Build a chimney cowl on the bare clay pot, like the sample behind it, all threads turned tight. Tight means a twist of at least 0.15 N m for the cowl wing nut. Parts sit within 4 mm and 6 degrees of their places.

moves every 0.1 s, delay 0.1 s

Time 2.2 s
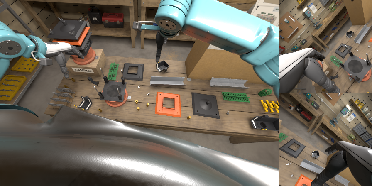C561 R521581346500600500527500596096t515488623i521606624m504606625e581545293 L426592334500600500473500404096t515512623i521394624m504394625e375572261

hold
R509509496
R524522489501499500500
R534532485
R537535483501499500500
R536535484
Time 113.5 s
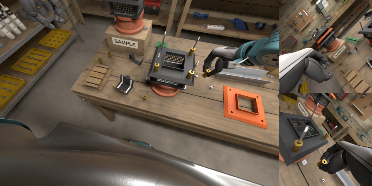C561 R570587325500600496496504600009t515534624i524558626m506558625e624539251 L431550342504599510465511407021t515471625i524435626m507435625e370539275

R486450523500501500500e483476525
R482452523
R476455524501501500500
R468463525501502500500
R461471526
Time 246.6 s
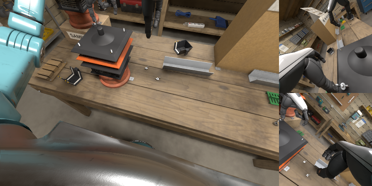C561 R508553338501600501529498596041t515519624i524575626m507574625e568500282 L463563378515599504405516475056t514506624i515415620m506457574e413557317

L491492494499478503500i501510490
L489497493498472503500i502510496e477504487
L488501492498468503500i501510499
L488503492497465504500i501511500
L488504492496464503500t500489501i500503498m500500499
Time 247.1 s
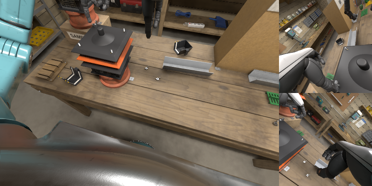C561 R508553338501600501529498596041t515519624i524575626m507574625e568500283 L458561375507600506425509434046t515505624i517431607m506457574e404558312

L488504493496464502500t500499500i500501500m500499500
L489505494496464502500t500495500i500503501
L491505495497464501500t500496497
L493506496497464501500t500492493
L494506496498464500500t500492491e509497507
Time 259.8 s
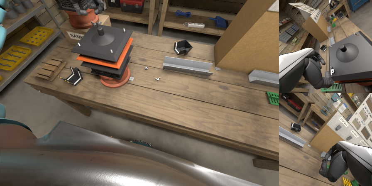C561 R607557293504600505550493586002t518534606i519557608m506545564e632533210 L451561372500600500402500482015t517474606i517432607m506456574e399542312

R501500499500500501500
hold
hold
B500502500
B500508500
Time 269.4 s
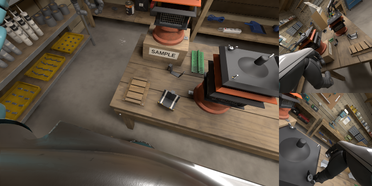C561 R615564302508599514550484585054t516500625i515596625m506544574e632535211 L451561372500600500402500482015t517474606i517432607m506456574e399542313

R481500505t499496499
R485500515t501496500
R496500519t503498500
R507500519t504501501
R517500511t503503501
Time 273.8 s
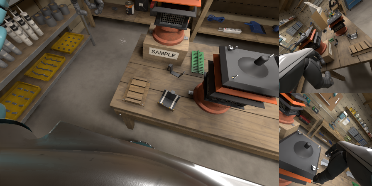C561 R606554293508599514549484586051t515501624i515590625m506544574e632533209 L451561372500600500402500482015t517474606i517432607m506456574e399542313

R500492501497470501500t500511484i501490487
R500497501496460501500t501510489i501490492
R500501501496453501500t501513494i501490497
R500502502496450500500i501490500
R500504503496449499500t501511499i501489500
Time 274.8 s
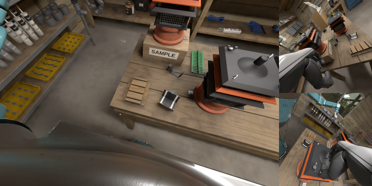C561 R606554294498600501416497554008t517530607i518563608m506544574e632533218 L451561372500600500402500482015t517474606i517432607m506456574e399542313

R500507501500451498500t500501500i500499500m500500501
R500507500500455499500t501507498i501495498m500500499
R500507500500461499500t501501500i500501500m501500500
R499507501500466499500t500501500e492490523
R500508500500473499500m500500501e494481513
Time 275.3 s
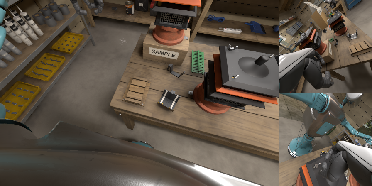C561 R606557294499600500404499472003t518533605i519558606m506543573e629533239 L451560372500600500402500482015t517474606i517432607m506456574e399542313

R500509499500479500500t500500501e495480509
R501522500500488500500e498495504
R500533501e502508497
R500530499e503511496
R500516500500502500500e502506496
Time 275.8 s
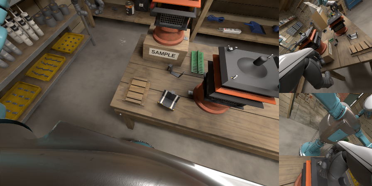C561 R606567294500600500418500443006t518532607i518562607m506543574e628529243 L451561372500600501402500482015t517474606i517432607m506456574e400542313

R500504500500514500500
R501502499500529500500
R502500501500542500500
R501500501500550500500
R501500500501554500500
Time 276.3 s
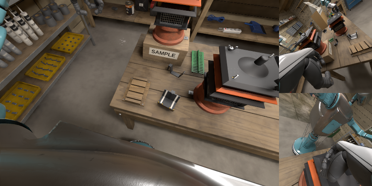C561 R606571294500600499403500477006t517532607i518562608m506543574e630531234 L451561372500600500402500482015t517474606i517432607m506456574e399542312

R501500501501554500500
R501500501500554500500
R502500501500555500500i499500501
R502500501501555500500
R502500501501554500500t503500499
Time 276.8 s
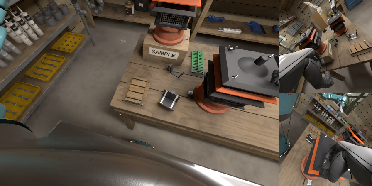C561 R606571294501600499427501568006t516531607i519562607m506543574e632534211 L451560372500600500402500482015t517474606i517432607m506456574e399542313

R503500501501549501500t504501499
R503500501501541501500
R503499501500526500500t505501499i498500500
R503499501500511500500t506502499
Rt507502499
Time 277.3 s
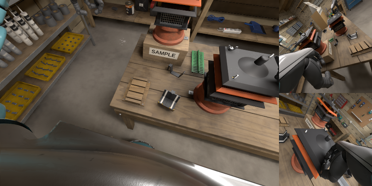C561 R606571294500600500494500600007t514531607i518562608m506543574e631536202 L451560372500600500402500482015t517474606i517432607m506456574e400542313

hold
Rt508500498i498503500
R503499501499495499500t508496500i497507500
R503498502499488499500t508495500i497508500
R503489502500486499500t508495500i497508500
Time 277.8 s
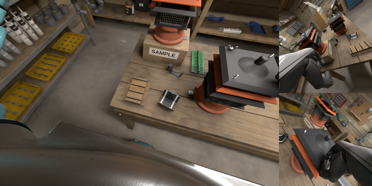C561 R606571293499600500492500600008t516530606i518563608m506543574e631536201 L451560372500600500402500482015t517474606i517432607m506456574e399542313

R502480501500488500500t505497498i498504499
R512480503t502498498i500499499
R527489505499500500500t496500500i500497500
R538504507499502500500t494501501
R543519507500503500500
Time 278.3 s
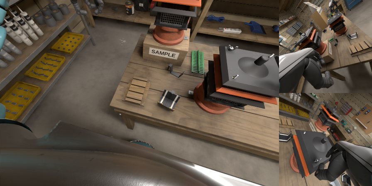C561 R612564295500600500477499597017t523524605i517569607m506543574e631535204 L451561372500600500402500482015t517474606i517432607m506456574e399542313

R542530506500503499500i500499500
R539535506500504499500t499501500
R536538508500504500500
R534538509500504500500
R533539510500504499500
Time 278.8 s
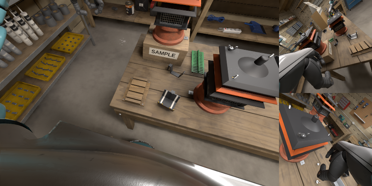C561 R633578299499600500483500599014t518526606i517568608m506543574e632536205 L451561372500600500402500482015t517474606i517432607m506456574e399542313

R532540510500505499500
R531541509500505499500
R530543508501505499500
R528544508501505500500
R525544507500505500500e499509522
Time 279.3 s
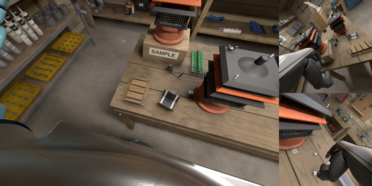C561 R650600304500600500491500600014t518527606i517568608m506543574e632540214 L451560372500600500402500482015t517474606i517432607m506456574e399542313

R518536504500504499500e500507520
R510525502
R503514500
hold
R500500501
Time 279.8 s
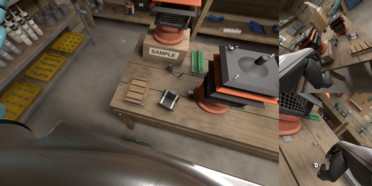C561 R658617306500600500496500600014t518527606i517568608m506543574e632544222 L451560372500600500402500482015t517474606i517432607m506456574e399542313

hold
R500502500
R500514500
R500528501
R500532501
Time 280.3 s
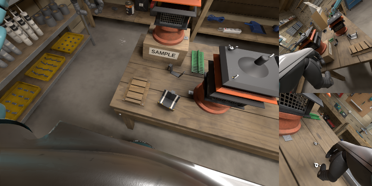C561 R658619306500600500496500600014t518527606i517568608m506543574e632545223 L451560372500600500402500482015t517474606i517432607m506456574e399542313

R500528500
R501519499
R501513500
R500507500
hold
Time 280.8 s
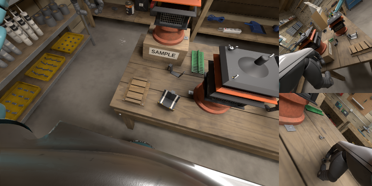C561 R659631306500600500496500600014t518527606i517568608m506543574e631551227 L451560372500600500402500482015t517474606i517432607m506456574e399542313

hold
hold
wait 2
Rt500502500i500498500
Rt500504500i501495500
Rt500504500
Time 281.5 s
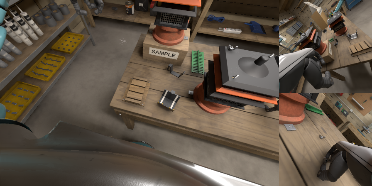C561 R658632306500600500496500600013t518527606i517567607m506543574e631551227 L451560372500600500402500482015t517474606i517432607m506456574e399542313

Rt500504500i501496500
Ri500496501
Ri500496501
Rt500502500i500496500
Rt500503500i500495500
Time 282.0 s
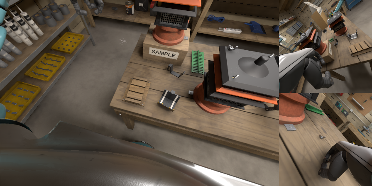C561 R658632306500600500496500600005t518532606i518561608m506543574e631551227 L451560372500600500402500482015t517474606i517432607m506456574e399542313

Rt500503500i501495500
Rt500500499i500499500
Rt500502498i500498498m500500498
Ri500498498m500500497
Rt501504499i501497499m500500497
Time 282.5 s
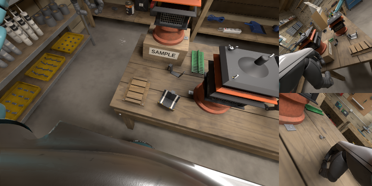C561 R658632306500600500496500600003t517533606i518558608m506543574e631551227 L451560372500600500402500482015t517474606i517432607m506456574e399542313

Rm500500497
Rm500500497
Ri500496499m500500497
Rm500500497
R500500500
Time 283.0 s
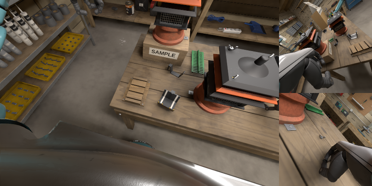C561 R658632306500600500496500600002t518534606i519558607m506544569e631551227 L451560372500600500402500482015t517474606i517432607m506456574e399542313

R500497500m500500497
R500491500500501500500
R498476500500503500500
R496462499500505500500t500504498m500501499
R491455497501511500500
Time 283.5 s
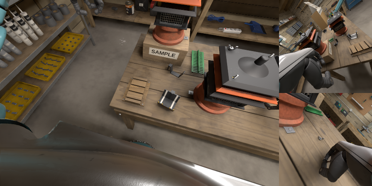C561 R658627306500600500498500600002t518534607i518557608m506544565e631548225 L451560372500600500402500482015t517474606i517432607m506456574e399542312

R485453496501516500500
R481453497501519500500
R480454499501520500500
R480454501501520500500
R479454502501520500500
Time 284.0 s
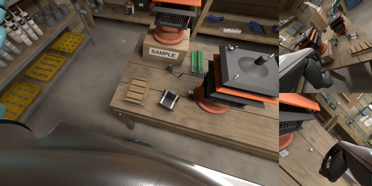C561 R650603305501600502525498597002t518534606i518557608m506545565e632539211 L451560372500600500402500482015t517474606i517432607m506456574e399542313

R477455504501519500500
R476456507501519500500
R474457510501520500500
R473459514500520500500e502487528
R471463519500519499500
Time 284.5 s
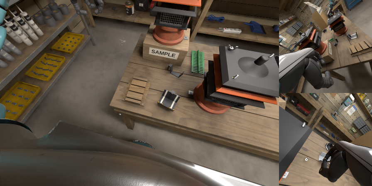C561 R638579307503600503557496582002t518534606i518557608m506545565e632536213 L451560372500600500402500482015t517474606i517432607m506456574e399542313

R469468524500519499500
R465477529500519499500
R464485530500518499500
R471496525500515499500
R480504517501510500500
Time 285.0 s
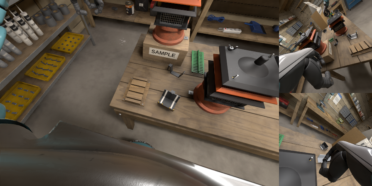C561 R621564320505600503582494558002t518534606i518557608m506545565e629528238 L451560372500600500402500482015t517474606i517432607m506456574e399542312

R490505508500505500500
Re497497506
R499501500500500500500
hold
hold
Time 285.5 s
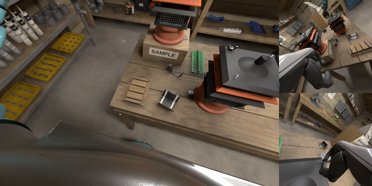C561 R615565325506600502587494549002t518534606i518557608m506545565e626527247 L451560372500600500402500482015t517474606i517432607m506456574e399542313

R501502500496500498500
R500503501493500495500
R499504501491500494500
R499504501492500495500
R500505500495500497500
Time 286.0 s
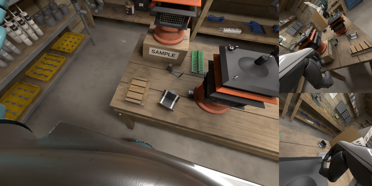C561 R615567325511599494586493550002t518534606i518557608m506545565e624526251 L451560372500600500402500482015t517474606i517432607m506456574e399542312

R500505500
R500506500
R500506500
R500506500
R500505500
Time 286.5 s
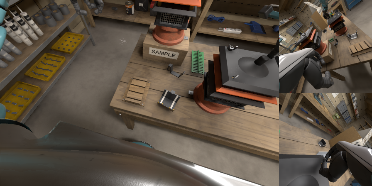C561 R615569325514598490586493550002t518534606i518557608m506545565e623527253 L451560372500600500402500482015t517474606i517432607m506456574e399542313

R500503500
hold
hold
R500493499t500502499
R500486500501500500500t500501500i500499500
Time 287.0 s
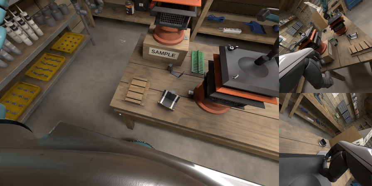C561 R615571325514599490586493550002t518534606i518558608m506545565e623527253 L451560372500600500402500482015t517474606i517432607m506456574e399542313

R501478501505500500500t500499500i500501500
R503477502507500500500t500498500i500503500e502491493
R507485502509499500500t500493501i499509500m500501503
R509494503509499500500t499488500i498513499m500499507
R511500503508500500500t497485501i498517499m500499507
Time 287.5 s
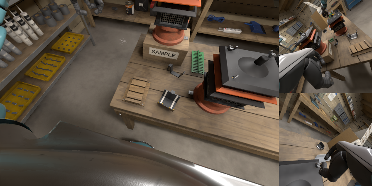C561 R617562326514599499586489550005t518532606i518560608m506545565e624525250 L451560372500600500402500482015t517474606i517432607m506456574e399542313

R510502505506500500500t497485506i497518505m500499506
R508503506t497484513i498518514
R505503509t499482516i499517517
R503503515t501482512i500512512m500500501
R504502519t503489506
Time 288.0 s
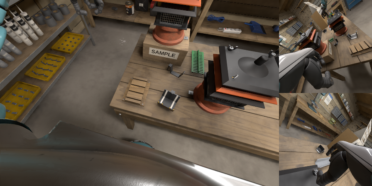C561 R621563329514599507586485549043t514508619i514589621m506544573e625527247 L451560372500600500402500482015t517474606i517432607m506456574e399542313

R510501516501500500500t501497501i500503501
R517501510t502500501
R519501498t501501500
R516500487t500501500
R506500481t498502500
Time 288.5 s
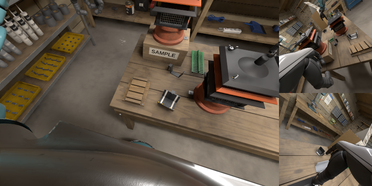C561 R627563335513599508586485549060t517495625i515596626m506544574e624527250 L451561372500600500402500482015t517474606i517432607m506456574e399542312

R495500481t496502500e506499485
R485501488t496500499e502497494
R480501497t497498499e498497504
R482500509t498497499e494498514
R489500517t500496500e492498518
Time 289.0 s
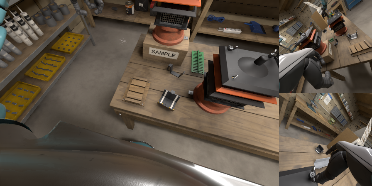C561 R624564328514599508586484549055t514500624i515596626m506544574e626527245 L451560372500600500402500482015t517474606i517432607m506456574e399542313

R502500519t501497500e493498515
R512500516t503499500
R518500506
R520500495t502503501
R514500485t501504501
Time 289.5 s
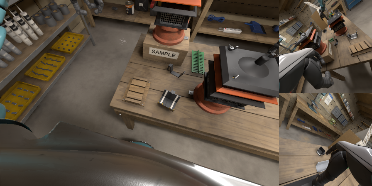C561 R626563335513599508586484549062t515493623i515596626m506544574e624526250 L451560372500600500402500482015t517474606i517432607m506456574e399542312

R504501480t497504501
R492501482t496503500
R483501489t495499500
R480500501
R483500512t498496499
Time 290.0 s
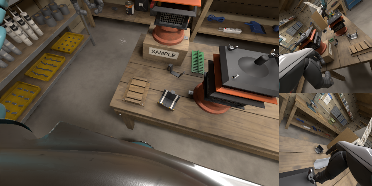C561 R626563328514599508586484549054t515501625i515596626m506544574e627527244 L451560372500600500402500482015t517474606i517432607m506456574e399542313

R493500518
R504501519t502498500e493497514
R515501513t503499500e497497505
R520500504t504502501
R518500492
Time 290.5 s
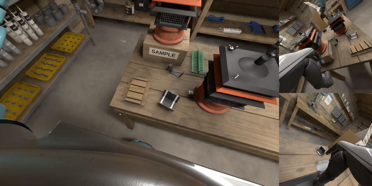C561 R624564335514599508586484549062t513493624i515596626m506544574e624527251 L451561372500600500402500482015t517474606i517432607m506456574e399542312

R512501483t500504501
R500501480t498503500
R490501482t496502500
R482500493
R480500504t497497499
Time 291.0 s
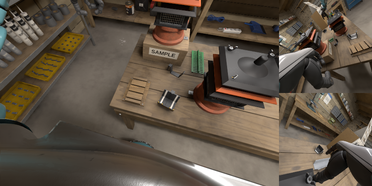C561 R627564328514599508586484549055t517500625i515596626m506544574e627528244 L451561372500600500402500482015t517474606i517432607m506456574e399542313

R485500514
R495500520t501496499
R507500518t503498500
R517500512
R520500500t503502501e503497493
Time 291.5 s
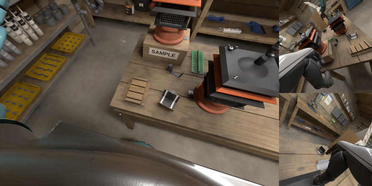C561 R623564334514599508586484549060t513494623i515596626m506544574e624528251 L451561372500600500402500482015t517474606i517432607m506456574e399542313

R517501489e507497484
R508500481t499504501e508500482
R497500480
R487500486t496501500
R481501495t496498500
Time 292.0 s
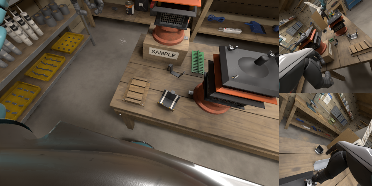C561 R628564329514599508586484549055t518499625i515596626m506544574e627527244 L451560372500600500402500482015t517474606i517432607m506456574e399542313

R482501507t498497499
R487500516t500496499
R496500517
R503500513t503499500
hold
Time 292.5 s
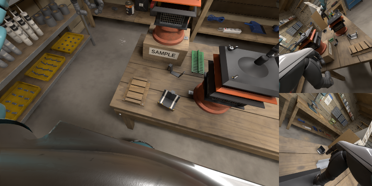C561 R622564332514599508586484549059t512495624i515596626m506544574e624527250 L451560372500600500402500482015t517474606i517432607m506456574e399542313

R502500502t503502501
hold
Rt502503501
Rt502504501
Rt502504500
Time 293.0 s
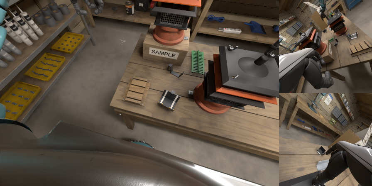C561 R623564334514599508586484549060t515494624i515596626m506544574e624527251 L451560372500600500402500482015t517474606i517432607m506456574e399542313

hold
Rt501504500
hold
hold
Rt499502501
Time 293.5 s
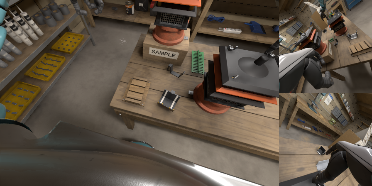C561 R623564334514599508586484549058t516497624i515596626m506544574e624527251 L451560372500600500402500482015t517474606i517432607m506456574e399542313

hold
R500495500
R500489500
R496484496t499502500
R490483489
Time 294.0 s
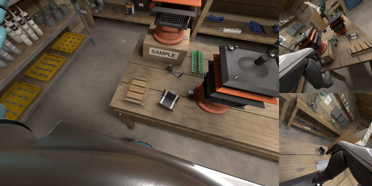C561 R623562334514599508586484549058t516497625i515596626m506544574e624526251 L451560372500600500402500482015t517474606i517432607m506456574e399542313

R484485482t499500500
R480488478t500498500
R484492482e502494493
hold
R499500498
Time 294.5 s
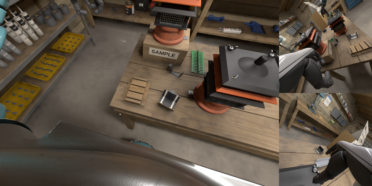C561 R615555326514599508586484549058t515497625i515596626m506544574e625524247 L451561372500600500402500482015t517474606i517432607m506456574e399542313

hold
Rt500499500i501501500
R499497499t500505500i501495500
R498495497t500508498i500490493
R499492498500495500500t500510494i500490492
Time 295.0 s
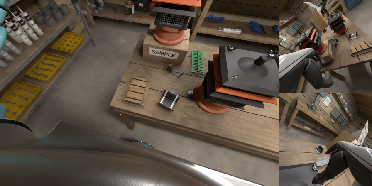C561 R615555325514599508586484549057t515497625i515596626m506544574e625523247 L451561372500600500402500482015t517474606i517432607m506456574e399542313

R500490499499488501500t500510488i500490486
R501491500498479502500t500511484i501489487
R501495501497471503500t501510487i501489490
R502500502497465503500t501512492i501490495
R502502502497461503500t501511497i501491499
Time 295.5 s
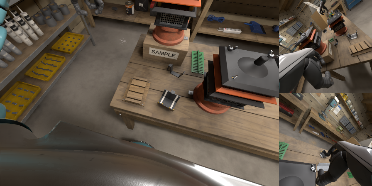C561 R614551325509599508569488572030t516515609i516576609m506544574e628524240 L451561372500600500402500482015t517474606i517432607m506456574e399542313

R502504502496459503500t501511499i501489500
R501504502496459502500t501508500i501495500e504504487
R501505502496459501500i501495500
R501505502497459500500t500504500
R501505501497458499500t499496499i500496499
